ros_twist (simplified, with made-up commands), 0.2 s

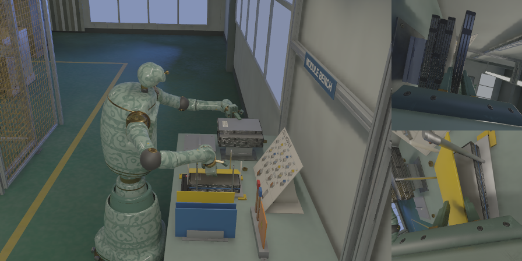R 485 -261 122, 26 57 -78, 0 -81 -59, 34. L 648 244 186, 35 -93 -9, 1 -10 100, 20. Base. Camera 387 -1964 1155, 0 90 -43, 100 1 2

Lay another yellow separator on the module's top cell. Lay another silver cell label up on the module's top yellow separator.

right_twist: {linear: {x: -0.001, y: -0.049, z: -0.100}, angular: {x: -0.22, y: -0.02, z: 0.00}}
right_gripper: {position: 0.034}
left_twist: {linear: {x: -0.092, y: -0.060, z: 0.154}, angular: {x: 0.69, y: 0.01, z: 0.01}}
left_gripper: {position: 0.000}
cmd_vel: {linear: {x: 0.000, y: 0.000}, angular: {z: 0.00}}
